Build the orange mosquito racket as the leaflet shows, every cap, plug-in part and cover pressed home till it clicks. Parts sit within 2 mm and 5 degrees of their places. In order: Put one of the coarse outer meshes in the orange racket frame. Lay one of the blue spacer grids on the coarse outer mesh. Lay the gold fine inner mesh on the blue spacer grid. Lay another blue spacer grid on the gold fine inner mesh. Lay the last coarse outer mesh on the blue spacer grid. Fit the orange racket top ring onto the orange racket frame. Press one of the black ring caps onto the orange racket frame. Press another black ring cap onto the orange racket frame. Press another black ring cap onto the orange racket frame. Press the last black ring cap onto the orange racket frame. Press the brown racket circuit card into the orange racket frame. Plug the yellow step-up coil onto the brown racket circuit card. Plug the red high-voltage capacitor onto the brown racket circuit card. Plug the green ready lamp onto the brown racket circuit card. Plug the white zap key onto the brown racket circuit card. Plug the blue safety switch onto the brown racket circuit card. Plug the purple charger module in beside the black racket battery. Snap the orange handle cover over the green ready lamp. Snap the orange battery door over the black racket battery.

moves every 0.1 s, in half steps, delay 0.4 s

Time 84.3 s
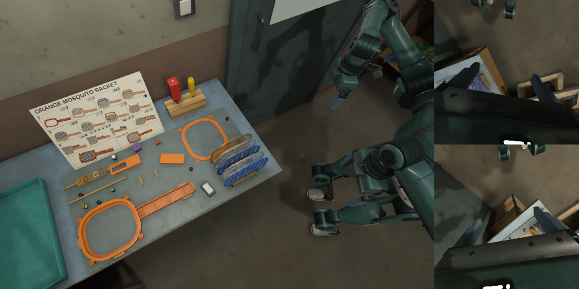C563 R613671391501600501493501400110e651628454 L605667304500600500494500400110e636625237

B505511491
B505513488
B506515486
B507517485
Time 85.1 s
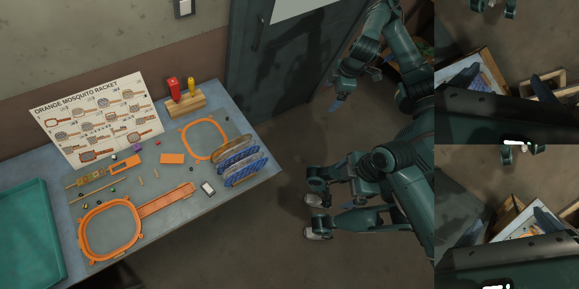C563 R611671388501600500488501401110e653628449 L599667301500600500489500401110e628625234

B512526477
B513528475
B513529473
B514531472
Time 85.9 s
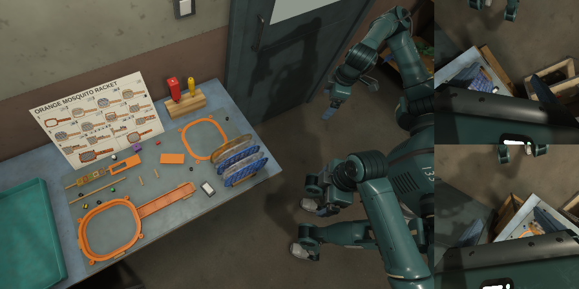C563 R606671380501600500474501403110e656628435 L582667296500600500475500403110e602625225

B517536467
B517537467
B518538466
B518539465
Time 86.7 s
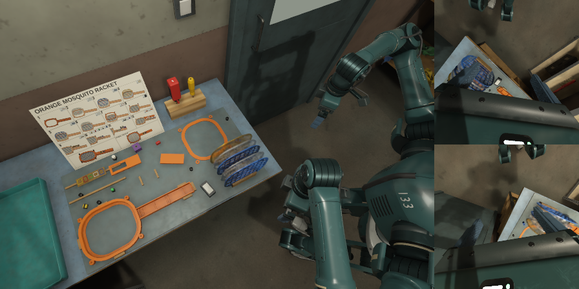C563 R597671369501600500456501410110e656628414 L557667291500600500457500410110e563625218

B519540464
B518539465
B518539465
B518539464
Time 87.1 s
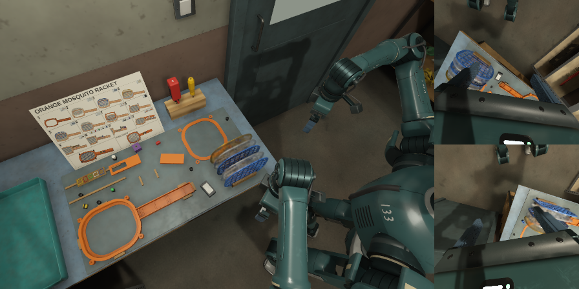C563 R591671365501600500446501416110e655628402 L543667291500600500447500415110e541625218

B518538465
B518537466
B517536467
B517535468
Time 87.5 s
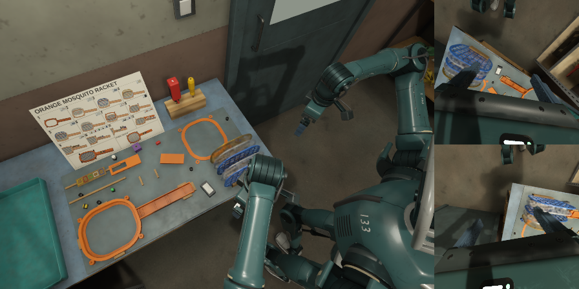C563 R585671360501600500437501422110e653628391 L529667292500600500438500422110e519625220

B516535469
B515534470
B515533470
B515531472
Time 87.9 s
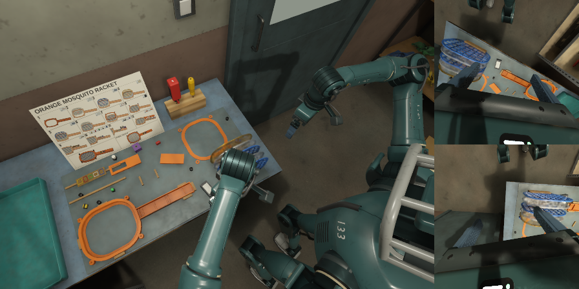C563 R578671357501600500430501429110e649628380 L516667295500600500430500428110e498625224

B514529473
B513528475
B512527476
B511525477
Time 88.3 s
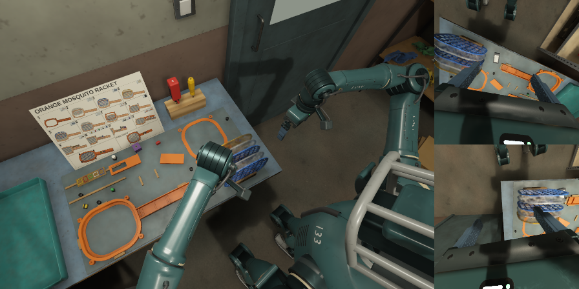C563 R572671354501600500423501436110e645628371 L504667299500600500424500435110e480625230

B510523479
B510522480
B509520482
B508517484
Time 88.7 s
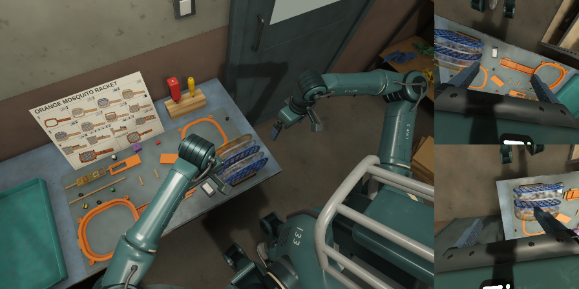C563 R567671353501600500419501442110e640628363 L495667303501600500419500441110e465625236

B507515487
B506513488
B505511490
B504509492
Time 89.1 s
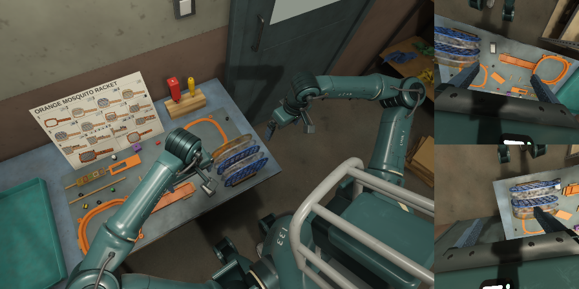C563 R563671352501600500415501447110e637628358 L488667306501600500416500446110e454625241

B503508494
B502505495
B501503497
hold
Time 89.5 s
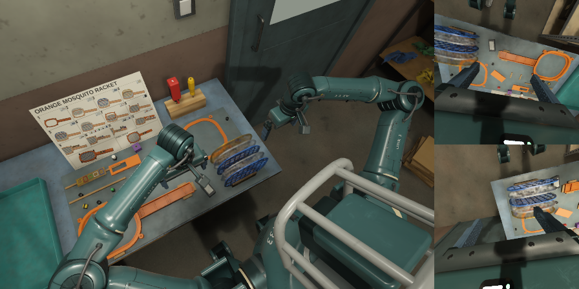C563 R561671351501600500413501450110e634628355 L484667308500600500414500449110e447625245

hold
hold
R524500514 L500500500500500500460
R553500529 L500500500500500500460
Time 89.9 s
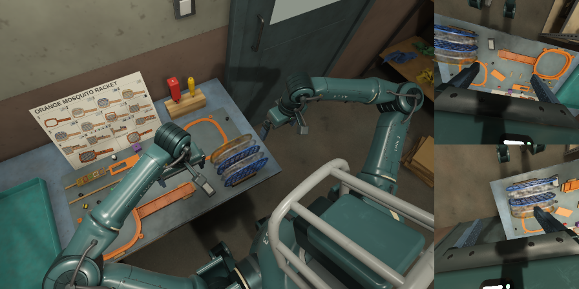C563 R560671351501600500413501451110e633628353 L483667309500600500413500450110e444625246

R575500541 L502500501500500500460
R585500547 L502500501500500500460
R588500550e567530474 L500500500500500500460
R588500550e562526470 L500500500500500500460
R590498551 L500500500500500500460
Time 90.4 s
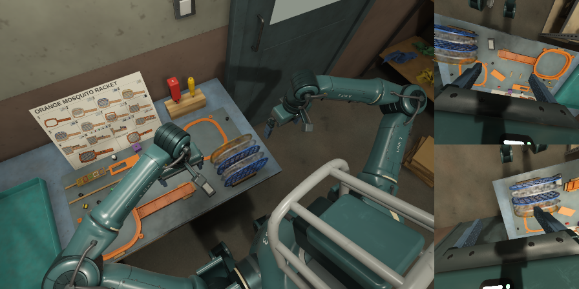C563 R565671354501600500413500451110e638630353 L483667309501600500413500450097e444625246

R588498550 L500500500500500500463
R582500547
R576500542
R561500533
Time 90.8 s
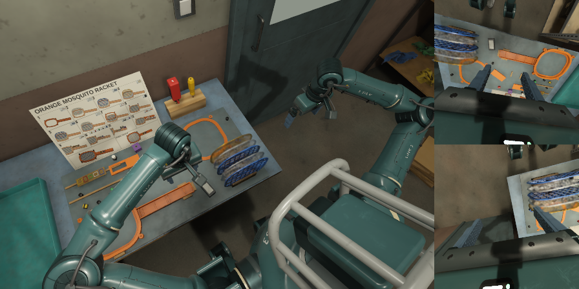C563 R584671365500600499413500451110e653638347 L483667309501600500413501450061e444625246

R541500525
R522500515
hold
hold
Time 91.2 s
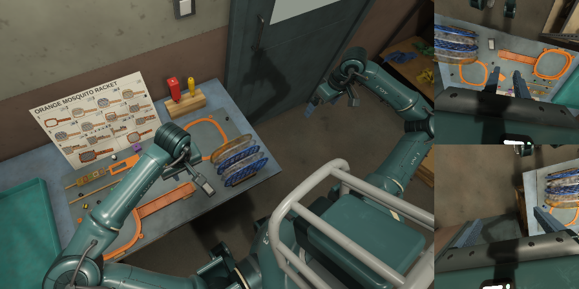C563 R603671376500600499413500451110e663644342 L483667309501600500413501450025e444625246

hold
hold
hold
L502500501500498500500
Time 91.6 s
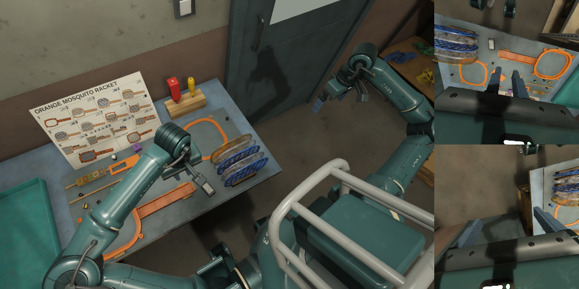C563 R608671379500600499413500451110e665646341 L483667309501600500413501450024e444625246

L503502505499494502500
L508504512500488503500
L514508518500480503500e507502526
L519512525500472503500e510506536
L525514530500468503500e513504541
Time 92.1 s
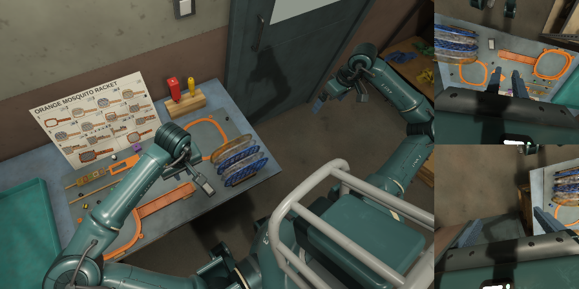C563 R608671379501600499413500451110e665646341 L483667309501600500414500449024e444625247

L531516535502462504500e518502548
L537520537503458505500e522506553
L543522539503454505500e525510558
L549524541503452502500e528512561
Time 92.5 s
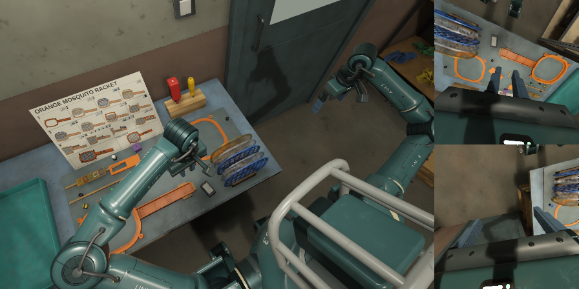C563 R608671379501600499413500451110e665646341 L486669314498600500424498435024e446625252

L555528541504448501500e530516562
L561530538506446502500e534520563
L565532537506446499500e538522561
L570532535506448499500e539524557
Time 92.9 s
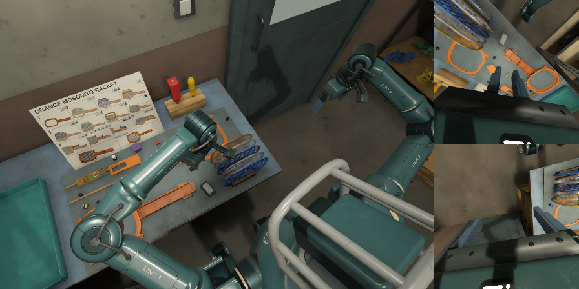C563 R608671379501600499413500451110e664646341 L495674323494600500449497414024e450626263

L569530529507450498500e540526552
L568530523505452497500e540526547
L566528519504454495500e539528544
L564526515504456495500e537530540
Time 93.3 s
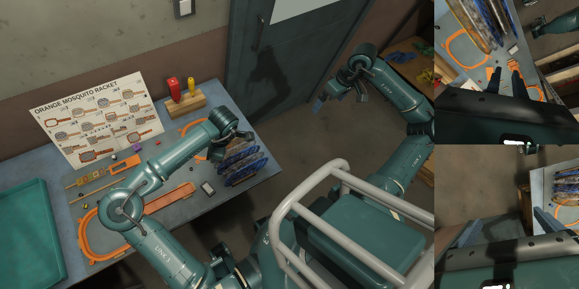C563 R608671379501600499413500451110e665646341 L508680332494600500487500401024e458630277

L560522512504462495500e534526532
L552518508502468494500e529522525
L543516506502474494500e525516520
L533512503501480496500e519514515
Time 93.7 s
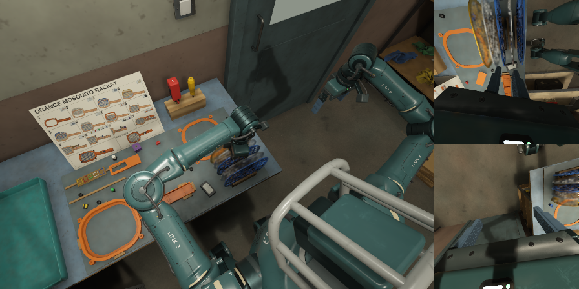C563 R608671379501600499413500451110e665646341 L523687337495600501523502403024e467636288

L522508502501486498500e513510510
L512504502
L503502500500498500500
hold
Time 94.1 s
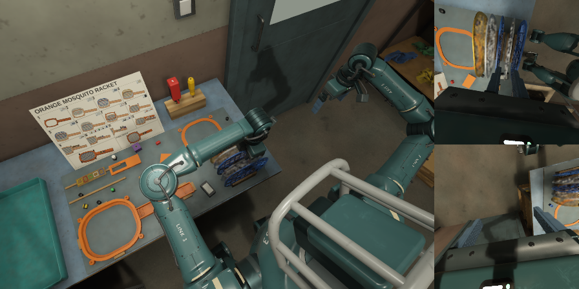C563 R608671379501600499413500451110e665646341 L534691339498600502545503411024e474641295

hold
L500500500
L500502500
L500512500
L497522500
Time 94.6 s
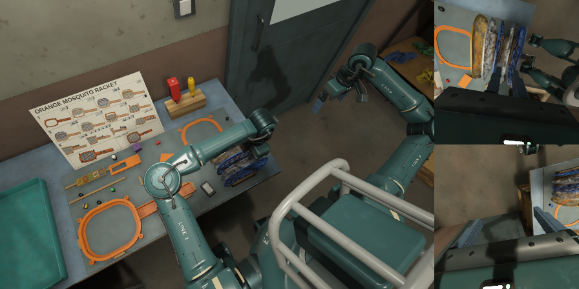C563 R608671379501600499413500451110e665646341 L536692339498600502549503413024e475642296

L497526500
L499526502
L499526502
L497526500
L497524500
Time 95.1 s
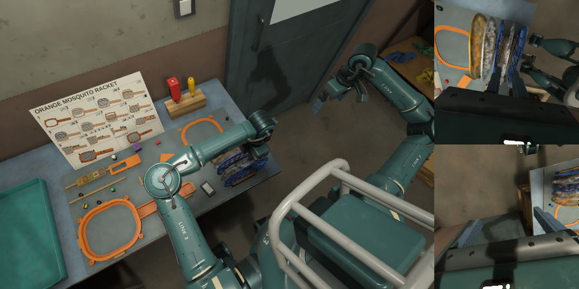C563 R608671379501600499413500451110e665646341 L536694339498600502549503413024e475644296

L499522502
L500522500
L500518500
hold
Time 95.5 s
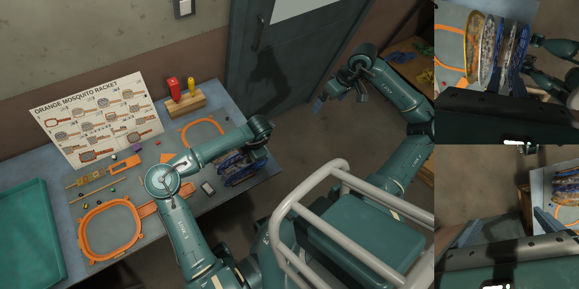C563 R608671379501600499413500451110e665646341 L535700339498600502549503413024e474646297

hold
L500500500500500500476
hold
hold
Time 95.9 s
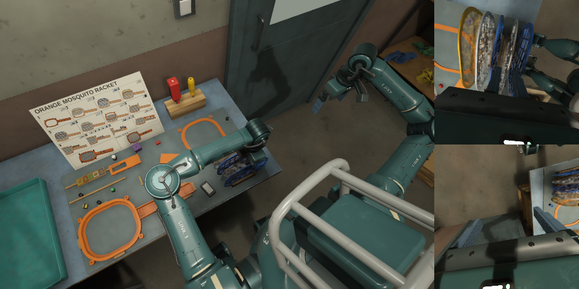C563 R608671379501600499413500451110e665646341 L535705339498600502549503413024e474649297

hold
hold
hold
hold
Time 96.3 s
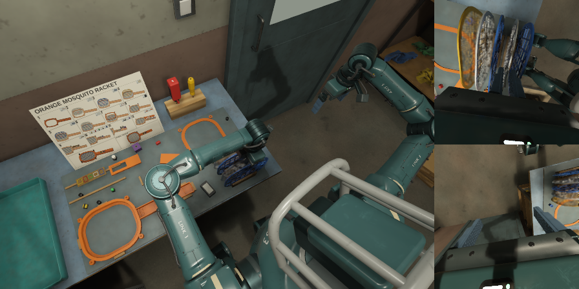C563 R608671379501600499413500451110e665646341 L535705339498600502549503413010e474649297

hold
L501474498
L500450497
L487438490
L466438481
L439458467
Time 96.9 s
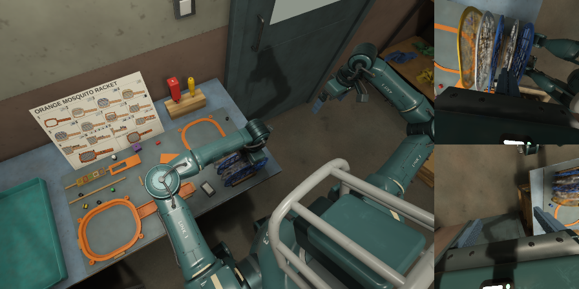C563 R608671379501600499413500451110e665646341 L535705339498600502549503413001e474649297

L418482455
L409494451
L406496451
L408496452
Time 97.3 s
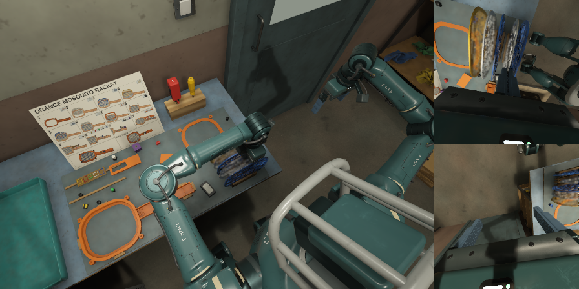C563 R608671379501600499413500451110e665646341 L532693337498600502549503413001e471643294

L406496451
L406496451502500501500
L405498453
L405500456505500504500e453508402
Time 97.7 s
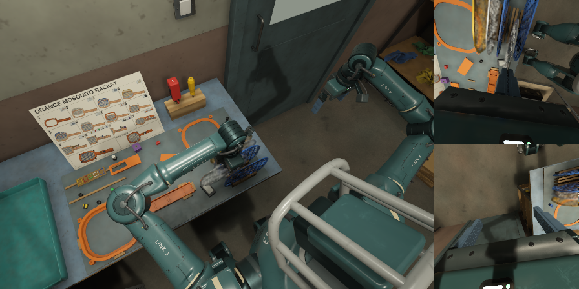C563 R608671379501600499413500451110e665646341 L513690326499600503549503413001e455643280

L405504458509500505500
L406506461511500506500
L402510463512500507500
L400510465514498508500
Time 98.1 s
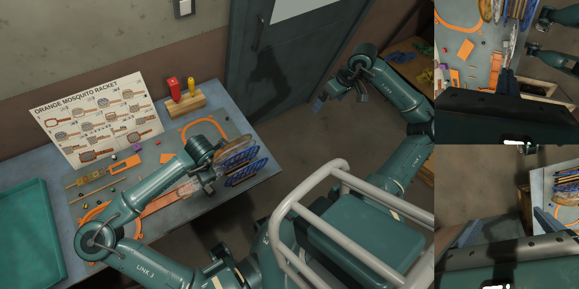C563 R608671379501600499413500451110e665646341 L493689315498600504549504413001e442646261

L402510463514498508500
L403510464514500508500
L403510464515500510500
L400510465515500510500
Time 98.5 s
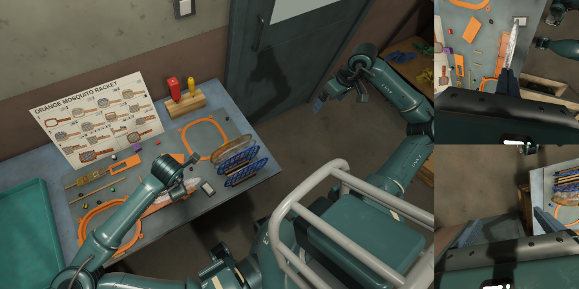C563 R608671379501600499413500451110e665646341 L472691306494599512549513414001e435650238

L400508465515500510500
L403508464514500508500
L403510464515500507500
L402510466517500508500
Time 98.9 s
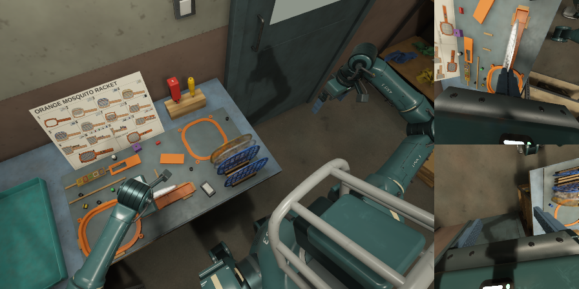C563 R608671379501600499413500451110e665646341 L450693297488597523548526416001e436656215

L405510466515500510500
L414520467512500507500
L429530474511500506500e516508470
Re501496498 L458536485e511510483
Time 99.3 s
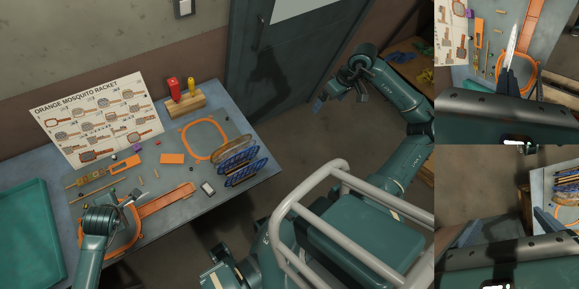C563 R608671379501600499413500451110e665646341 L428695288482592534546538420001e441659197

L487536494
L497520500502498501500
hold
L500500500500500500500
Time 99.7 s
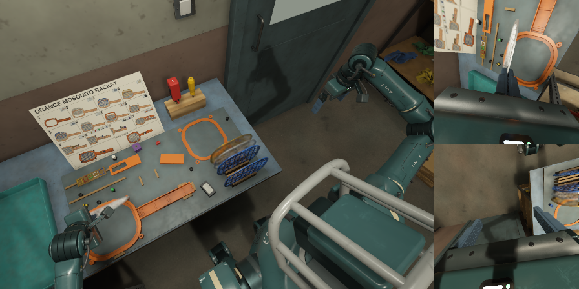C563 R608671379501600499413500451110e664646341 L410700281477587543543548424001e447660187

hold
hold
L499514502
L496526502499500502500
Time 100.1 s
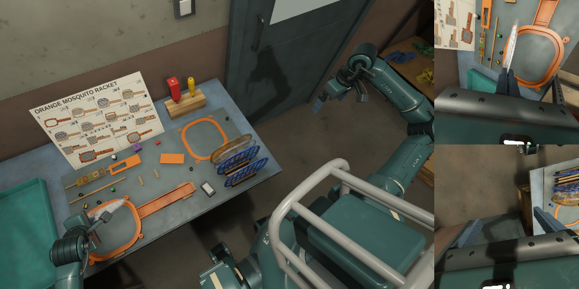C563 R608671379501600499413500451110e665645341 L408705280476587543543550425001e447661186

L495526503
L496516505500500500527
L499512504500500500500
L498506503
L500500500
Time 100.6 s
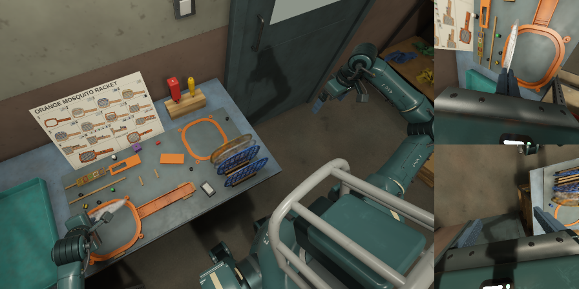C563 R608671379501600499413500451110e665646341 L407708280476587543543549424001e447661187

hold
hold
L502504497
L513522480
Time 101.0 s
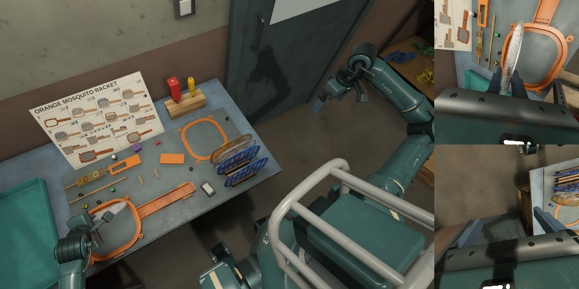C563 R608671379501600499413500451110e665646341 L407710281475587543543549424025e447661187

L524542460
L527558450
L526566451
L522570459
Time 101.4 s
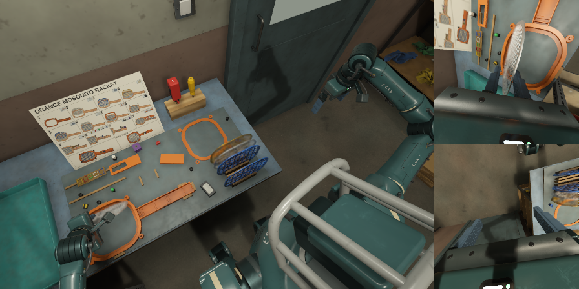C563 R608671379501600499413500451110e665646341 L407711280475587543543550424028e447661187

L518570468
L513562477
L510554485e497504500
L506542489e495506503
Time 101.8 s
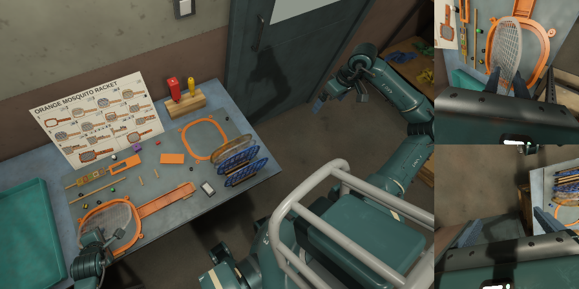C563 R608671379501600499413500451110e665646341 L413724270475587543543549424028e453660179

L503528492e498504503
L503512492
L505504491
L506498489
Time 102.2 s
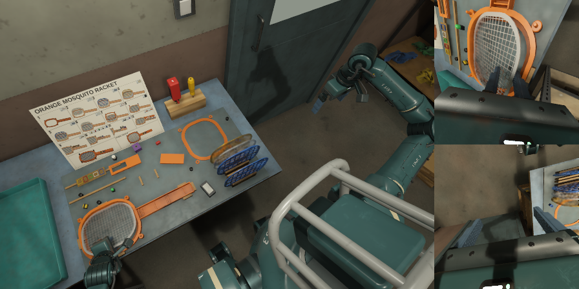C563 R608671379501600499413500451110e665646341 L416737265475587543542549424028e454660178

L507494488
L507480488
L506468489
L505468491
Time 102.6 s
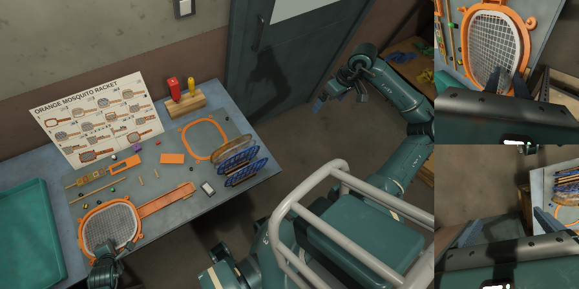C563 R608671379501600499413500451110e665646341 L417739263475587543542549424028e455660177

L502474494
L502486497
hold
L500500500
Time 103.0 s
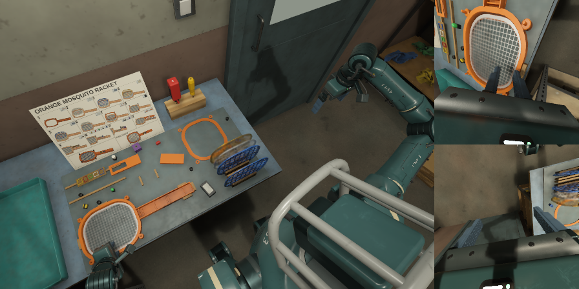C563 R608671379501600499413500451110e665646341 L418735261475587543542549424028e458659174

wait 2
L504484518492500497496
L511466537483500492500
L530456552480500489500
L548452558479500488500
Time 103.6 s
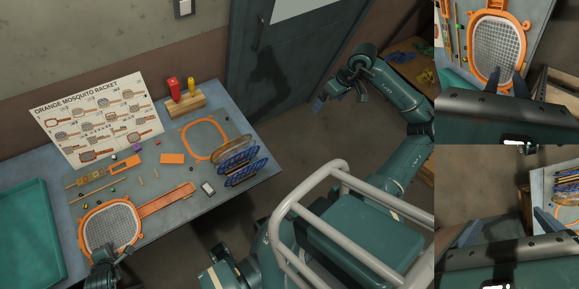C563 R608671379501600499413500451110e665646341 L419732260475587543542549424028e460659172

L565452559480500489500
L575458554483500492500
L584466549488500493500
L588472544491500495500
